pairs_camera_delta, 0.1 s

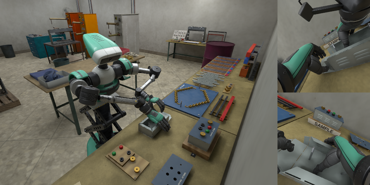R 156 223 1049, 31 76 57, 77 15 -62, 96, tips 18 -17 121, 21 106 124, 4 106 125, -13 107 122, -28 103 103. L 152 142 1141, 47 88 6, -70 33 63, 36, tips 11 -19 125, 21 -70 125, 4 -70 126, -12 -71 122, -28 -73 109. Base. Camera 721, -1 -88 -48

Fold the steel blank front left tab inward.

R: position x=+0 y=+13 z=+6 rotation rx=-1.4 ry=+0.6 rz=-0.8 grip=-2 thumb thumb_x=-7 thumb_y=+8 thumb_z=+2 index index_x=+0 index_y=+0 index_z=+0 middle middle_x=+0 middle_y=+0 middle_z=+0 little little_x=+0 little_y=+1 little_z=+0 | L: position x=+7 y=+7 z=-8 rotation rx=-0.3 ry=+3.6 rz=+2.0 grip=-15 thumb thumb_x=+5 thumb_y=-6 thumb_z=+0 index index_x=+0 index_y=+1 index_z=+0 middle middle_x=+0 middle_y=+0 middle_z=+0 little little_x=+0 little_y=+0 little_z=+0
